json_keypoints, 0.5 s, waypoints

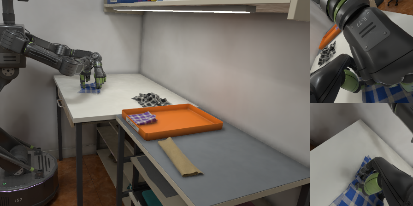R 455 25 816, 1 0 -100, -1 100 0, 13, tips 15 28 125, 21 56 125, 4 57 125, -10 41 66, -21 39 59. L 554 -6 816, 1 -1 -100, -1 100 -1, 16, tips 15 -27 125, 21 -57 125, 4 -57 125, -10 -41 66, -21 -39 59. Base. Camera 141 -1862 1318, 41 86 -30, 91 -41 7
{"right": {"points": [453.4, 24.6, 936.3, 455.0, 8.3, 816.3, 454.8, 41.5, 816.4], "thumb": [15.1, 28.3, 124.5], "index": [20.6, 56.4, 125.5], "middle": [3.8, 56.8, 125.4], "ring": [-9.8, 40.6, 65.8], "little": [-21.4, 39.3, 59.3]}, "left": {"points": [553.2, -4.5, 936.1, 553.8, 11.9, 815.9, 554.3, -23.6, 816.3], "thumb": [14.9, -26.6, 125.1], "index": [21.1, -56.9, 125.3], "middle": [3.8, -57.2, 125.1], "ring": [-9.9, -40.6, 66.4], "little": [-21.4, -39.4, 59.4]}, "base": [0.0, 0.0, 0.000]}

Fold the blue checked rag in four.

{"right": {"points": [453.0, 24.5, 934.4, 454.3, 14.7, 814.4, 454.2, 34.7, 814.4], "thumb": [15.2, 38.0, 125.1], "index": [23.3, 50.0, 125.7], "middle": [6.4, 51.2, 125.5], "ring": [-9.8, 40.7, 65.5], "little": [-20.8, 39.4, 58.4]}, "left": {"points": [553.4, -4.0, 934.4, 553.7, 5.8, 814.3, 554.1, -17.2, 814.6], "thumb": [15.4, -33.9, 124.8], "index": [23.7, -51.6, 125.5], "middle": [5.8, -53.3, 125.1], "ring": [-9.9, -40.7, 66.5], "little": [-21.1, -38.8, 59.2]}, "base": [0.1, -0.2, 0.000]}
